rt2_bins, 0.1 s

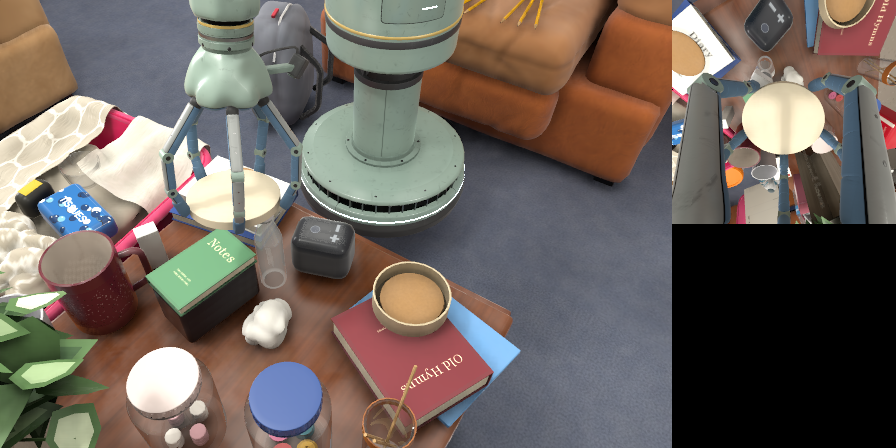R 559 -364 242, 19 -11 -98, 81 -54 22, 117, tips 0 -66 192, 62 -20 192, 38 52 192, -38 52 191, -62 -20 191. Camera 1075 -323 734, -66 12 -74, 18 98 0

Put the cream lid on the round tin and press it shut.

0 134 142 127 127 129 139 112 128 128 128 128 128 128 128 128 128 128 128 128 128 128 128
